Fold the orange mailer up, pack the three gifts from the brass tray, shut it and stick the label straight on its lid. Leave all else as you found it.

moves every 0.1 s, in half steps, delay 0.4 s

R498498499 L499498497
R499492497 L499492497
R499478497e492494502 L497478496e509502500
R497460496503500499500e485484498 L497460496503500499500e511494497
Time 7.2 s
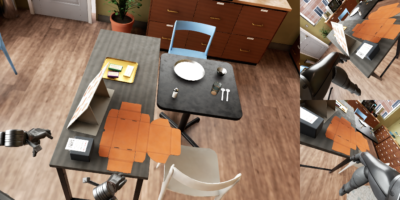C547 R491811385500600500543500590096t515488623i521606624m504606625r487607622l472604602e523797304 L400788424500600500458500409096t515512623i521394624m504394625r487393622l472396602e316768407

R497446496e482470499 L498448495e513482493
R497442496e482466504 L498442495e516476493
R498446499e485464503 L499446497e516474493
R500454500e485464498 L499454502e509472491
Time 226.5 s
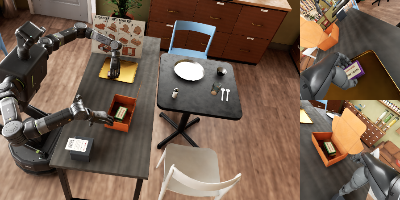C547 R466799474502599513594493533096t515488623i521605624m504607625r487607622l472604602e373766426 L470838620500600500498500600047t516485624i521423625m504423625r487423622l472426609e403784675

L508406477500486500500
L522402453500470500500
L536426428500454500500
L544456414500444500500
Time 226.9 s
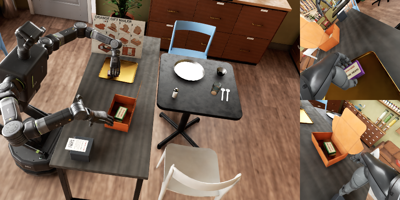C547 R466799474502599513594494533096t515488623i521605624m504607625r487607622l472604602e373766426 L470831620500600500498500600047t516485624i521423625m504423625r487423622l472426609e403781675

L547476407500438500500e537482470
L548480406501436498500e545478461
L547482407501436498500e549476454
L547482407498436499500
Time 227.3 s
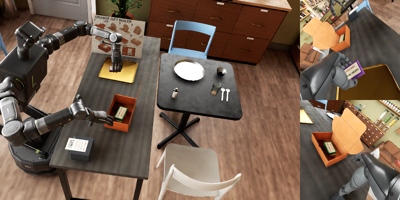C547 R466799474502599513594493533096t515488623i521605624m504607625r487607622l472604602e373766426 L476815609500600500473500596047t516485624i521423625m504423625r487423622l472426609e408778671

L548484403498436499500
L545484395499436497500t498488499r501503499
L533490388501448498500
L517494379501462498500e558478393
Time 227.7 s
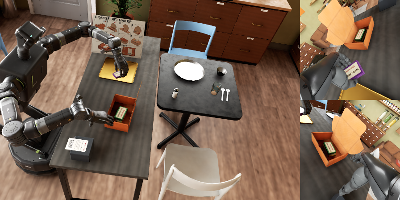C547 R466799474502599513594493533096t515488623i521605624m504607625r487607622l472604602e373767426 L486811590500600501434499575047t516485624i521423625m504423625r487423622l472426609e418773662

L502500375501476498500e546480393
L488504374501486498500t500487499i499505500r500501500e538488395
L483508376500490500500e531494391
L483510378500492500500e524502392
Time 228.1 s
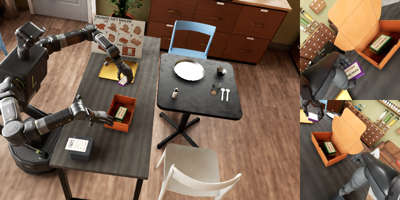C547 R466799474502599513594493533096t515488623i521605624m504607625r487607622l472604602e373766426 L494809568500600500410500543047t515486624i521423625m504423625r488423622l472426609e431768642

L488522386498494499500e517508392
L495550399498494499500e512522397
L506568432
L513578468
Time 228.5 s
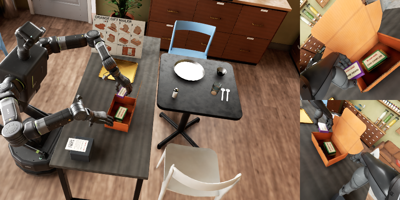C547 R466799474502599513594493533096t515488623i521605624m504607625r487607622l472604602e373766426 L492810541500600500406500533047t514485625i521423626m504423626r487423622l472426609e437766619

L512562495
L503540504
L498518503
L498508503501498498500
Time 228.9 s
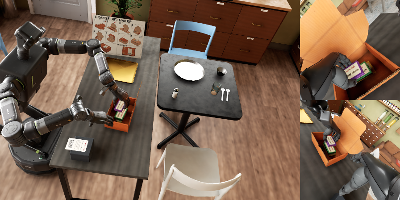C547 R466799473502599513594493533096t515488623i521605624m504607625r487607622l472604602e373766426 L492821522500600500405500530047t515485625i521423626m504423626r487423622l472426609e439772604

L499502502
L499500502500500500500
hold
hold
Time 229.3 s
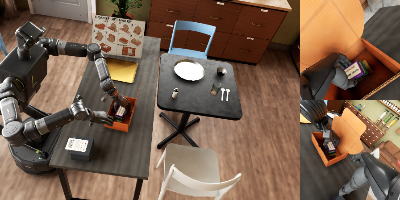C547 R466799474502599513594493533096t515488623i521605624m504607625r487607622l472604602e373766426 L493829522500600500405500530047t515485625i521423626m504423626r487423622l472426609e439776603

hold
hold
hold
hold
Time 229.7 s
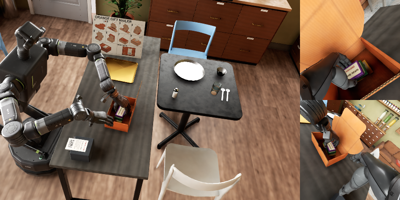C547 R466799474502599513594493533096t515488623i521605624m504607625r487607622l472604602e373766426 L493830522501600500404500529047t515485625i521423626m504423626r487423622l472426609e439776603

hold
hold
Lt501488498m501504498
hold
hold
hold
hold
hold
hold
hold
hold
hold
hold
hold
hold
hold
hold
hold
hold
Li501506499
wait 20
Lt502488499m499504500
hold
hold
hold
hold
hold
hold
hold
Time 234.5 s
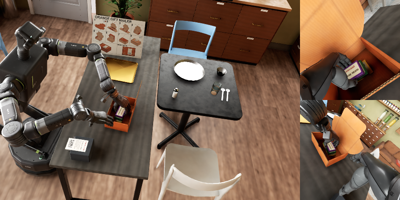C547 R466799474502599513594493533096t515488623i521605624m504607625r487607622l472604602e373766426 L493830522501600500404501530047t516485624i522423626m503423625r488423622l472426609e439776603

hold
hold
hold
Lt500488498
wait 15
R499500506499494497500t500505501i500497501m500499500r500499500l500499500 Lt499489499m501504499
R501502514497486496500t500511501i500490501m500493500r500493500l500495503 Lt500495500i500502500m500502500r500501500
R502504522497478494500t500515501i500485501m500488500r500488500l501492504 Lt500501500i500499500m500499500r500499500
R505506528494470490500t500513500i500488500m500488500r500488500 L498494503l500499500
R504508530495466488500t500512500i500490500m500488500r500488500l501493503 L498480503t500501500i500498500m500498500r500498500l500498500
R503508531494464490500t500513500i500489500m500488500r500488500l500492503 L496464503t500502500i500498500m500498500r500497500l500496500
R503508531494464490500t500514500i500488500m500488500r500488500l500492502 L492452502t500503500i500497500m500497500r500497500l500496500
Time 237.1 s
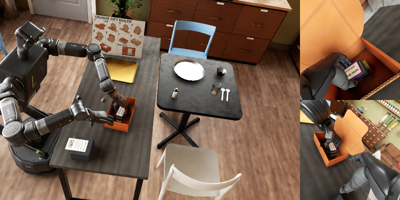C547 R466800476504599512591492541085t515498624i521595626m504600625r487600622l472600605e374767426 L493830522501600500404501529049t515486624i522423626m504423625r488423622l472426609e439776603

R503508531495466488500t500506500i500489500m500488500r500488500l500490501 L486442504t500502500i500497500r500497500l500494500e498468503
R504510530495466488500t500503500i500495500m500489500r500490500l500487500 L483416509497498498500t500501500l501495500e497456514
R504508530494466490500t500502500i500496500m500495500r500495500l500494500 L486388508491498495500t500499500l501496500e495448518
R503510531494464490500m500496500r500497500l500494500 L501374510483496493500l500497500e492454526
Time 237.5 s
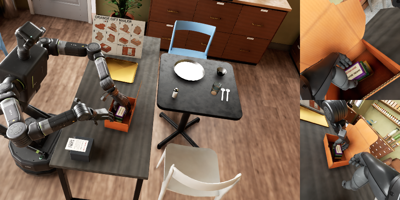C547 R468802481508599510579488561059t515512624i521583626m504587625r487587622l473591608e376770427 L493825522501600500404501529052t515488624i522420626m504420625r487420622l472423609e439774603

R504508530495464488500t500503500 L518372513478496490500i499500500e492454523
R505514528494466490500t500503500i500497500m500498500 L528376511475496488500
R505514528494466490500t500501500i500499500 L535374511473494487500
R506520531494464490500 L543380508475494488500
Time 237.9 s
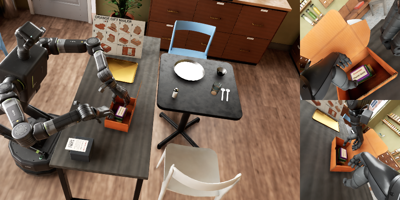C547 R469804487513599508560485579043t515517624i521575626m504576625r487576622l473579609e380773430 L490807523503600496404504528056t515489624i522418626m504419625r487418622l473417609e438766606

R507526529494466490500i500501500e528516523 L555388504476494489500
R510536524496470491500e526518524 L572414495484498491500
R511544518498476492500e522522522 L584440490491498495500
R510538510498486495500 L570462489
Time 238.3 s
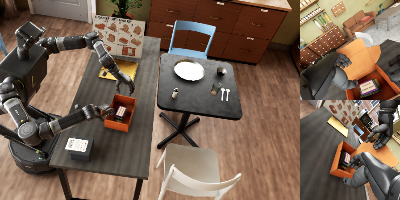C547 R471808493519598509534485593039t515520624i521573626m504574625r488575622l473577609e387777434 L499778524512596476404518522055t515488624i521418626m504419625r487418622l472416609e436756611

R505528503 L548482492
R502510501 L524492498
hold
R498496503
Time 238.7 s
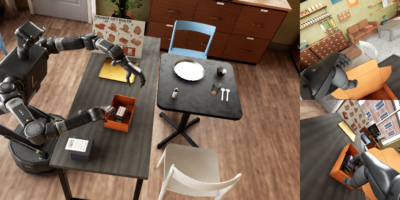C547 R473816497523597510516486598039t515520624i521574626m504574625r488575622l473577609e391781438 L515764522516594469404522519055t515488624i521418626m504418625r487418622l472416609e434752598

hold
hold
hold
hold
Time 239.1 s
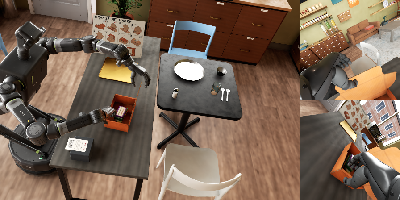C547 R474818497523597510516486598039t515520624i521574626m504574625r488575622l473577609e391782438 L518763521516594469404523519055t515488624i521418626m504418625r487418622l472416609e433752593

R499496502 L495500504
hold
hold
R498496503
hold
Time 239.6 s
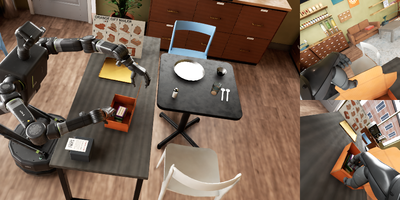C547 R474818497523597510516486598039t515520624i521574626m504574625r488575622l473577609e391782438 L518763521517594469404523518055t515488624i521418626m504418625r487418622l472416609e433752593

R501504503t500505500i500494500m500495500r500495500l500494500 L495506504t500495500i500505500m500505500r500505500l500506500
R511522501 L491526504499500497500
R518540501t500505500i500494500m500495500r500495500 L490542506498500495500t500495500i500505500m500505500r500505500l500506500
R515546502t500504500i500494500m500495500r500495500l500495500 L491546504t499496500i500506500m500505500r500505500l500506500
R509540500t500504500i500494500m500495500r500495500l500495500 L494538503t499496500i500505500m500505500r500505500l500506500e505516519
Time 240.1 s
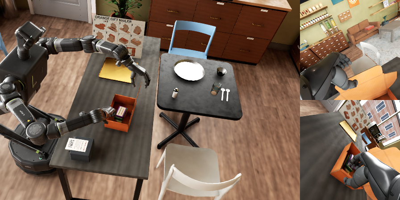C547 R474818497523597510516486598038t515520624i521573626m504573625r488574622l473575609e392782439 L518764521517594469404523518054t515488624i521419626m504419625r487419622l472417609e434752594

R505528498t500504500i500494500m500495500r500495500l500495500 L495524502t500496500i500506500m500505500r500505500l500506500
R503516499t500505500i500494500m500495500r500495500l500495500 L495512502t500496500i500506500m500505500r500505500l500505500
Rt500505500i500494500m500495500r500495500l500495500 Lt500496500i500506500m500505500r500505500l500505500
Rt500505500i500494500m500495500r500495500l500495500 Lt500495500i500506500m500505500r500505500l500505500
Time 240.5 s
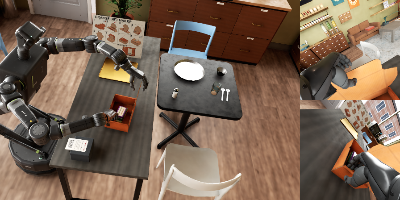C547 R478827497523597510516486598024t515526624i521564626m504566625r488567622l472568609e393786441 L517773522519593468405525518040t515482624i521426626m504426625r488426622l472426609e436757601

Rt500505500i500497500m500495500r500495500l500495500 L498498503t500495500i500506500m500505500r500505500l500505500
Rt500505500i500499499m500495500r500495500l500495500 Lt500495500i500506500m500505500r500505500l500505500
Rt500505500m500495500r500495500l500495500 Lt500495500i500506500m500505500r500505500l501505500
Rt500501499i500497499m500499499r500494500l500494500 Lt500495500i500506500m500505500r500506500l501505500
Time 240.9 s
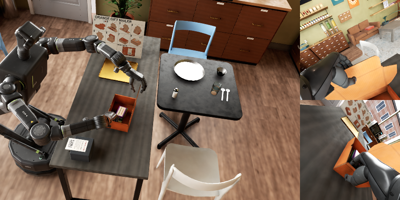C547 R478829497523597510516486598013t515532625i521559626m504560625r488561622l472562609e394788442 L516775522519593468405525518029t515477625i521433626m504432625r488432622l472432609e436758602

Rt501512496i500491498m500497498r500498499l501499500 Lt500495500i500506500m500505500r500505500l500505500
Rt502523490i499486495m500495496r501496498l501498499 Lt500495500i500506500m500505500r500506500l500505500
Rt504532485i499483493m501493496r501495498l502498499 Lt500495500i500507500m500505500r500506500l500505500
Rm501493497r501496498l501498499 Lt500495500m500506500r500506500l500505500
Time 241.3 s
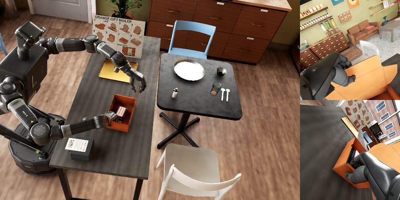C547 R478829497523597510516486598008t515534625i521557625m504556626r487556622l472557610e394788442 L516775522519593468405525518017t515471625i521440626m504438625r488438622l473438609e436758602

Rt503530486 L496498503t500494500m500506500r500506500l500505500
Rr500495498 Lt500498500i500504499m500503500
Rr500496498 Lt501489496i500509497m501501498r500506500l500505500
Lt502478491i499515494m501503497
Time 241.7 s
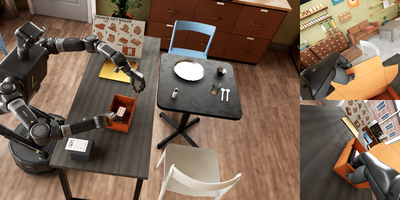C547 R478829496523597510516486598004t515536624i521555625m504556624r488556622l472557609e394788442 L516775522519593468405525518006t515466625i521446626m504444626r487444622l472443609e436758602

Lt504468485i498518492m501506496
L496500503499500493500t503470485r501505497l501502499
L493500505496500475500t503469485i497517492r501506497
L490500506492500461500t503470486
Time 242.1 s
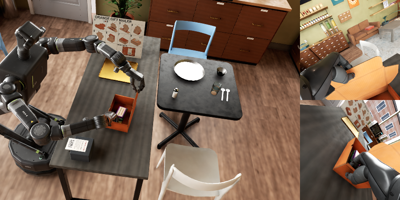C547 R478829496523597510516486598004t515536624i521555625m504556625r487556622l472557609e394788442 L516775522519593468405525518000t515464624i521450626m504449624r487451622l472449609e436758602

R498498503 L487502507492498457500
L488504505492498457500
L488504505492500457500
L490504506492500457500
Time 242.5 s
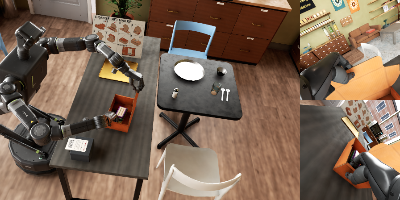C547 R478829496523597510516486598004t515536624i521555625m504556625r487556621l472557609e394788442 L516775522532589466410539518000t516464624i523451625m505450623r487452622l472450609e437760609

L491504504490498456500
L488504505490498456500e502556517
L481502505492498457500i496518492m500503499l502502499e500554516
L475504509491498458500
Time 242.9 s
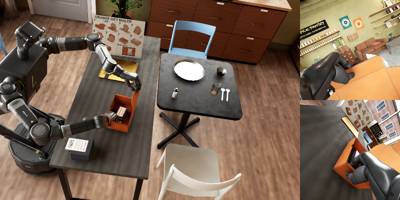C547 R478829497523597510516486598004t515536624i521555625m504556625r487556621l472557609e394788442 L514776522556574461425565515000t516464624i523450626m505450623r487452622l472449609e437767617

L469506510492498461500
L469510510493498464500
Rt503528487i499483492m500494498 L469514510493498464500
L472520509493498468500e493552505
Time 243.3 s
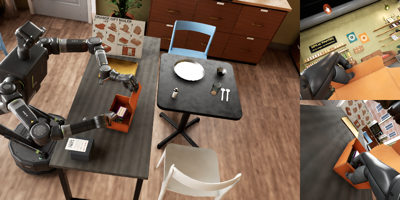C547 R478829497523597510516486598004t515536624i521555625m504555625r487556621l472557609e394788442 L511777523572555458444582512000t516464624i522450626m505450623r487452622l472449609e438775621

L475528509493498471500e492546502
L482534508494498474500
L489540508495498476500t502470486m500504498r502507497
L495544504496498482500
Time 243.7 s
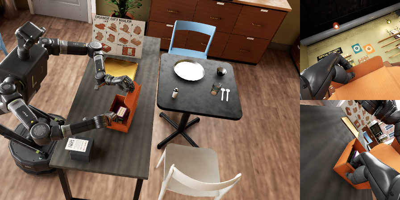C547 R478829497523597510516486598004t516536624i523555625m504555625r487555621l473557609e394788442 L504780524583533455467594507000t516464624i521450625m505450624r487452622l472449609e436789624

L501546503498498487500
L506542501498498492500m500505497r502509495l501501500
L511536501
Ri496482492 L512534502
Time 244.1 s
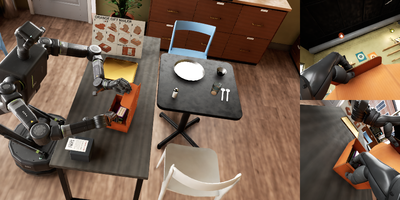C547 R478829497523597510516486598004t516536624i524555625m504555625r487555621l473556609e394788442 L501784525587518454482598504000t516463624i521451625m505450624r487450623l473450609e435795624

L512534502
L512532502t504470486r502508496l499500500e500504496
Rt502529487i494481491 L510530503
hold
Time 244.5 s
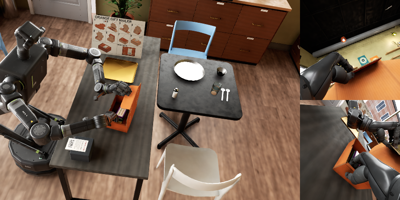C547 R478829497523597510516486598004t516536624i524555625m504555625r487555621l473556609e394788442 L502789524589510455490599503000t515463624i521451625m504448624r486448623l473450609e434801622

hold
Ri502483492l501499500
Rt502516494i503489496m500497498r501498499 L502524505t502483494i499511496m500505498r502505498
Rt500502500i501499500m500499500r500499500l501500500 L494526506t500498500i500501500m500501500r500501500
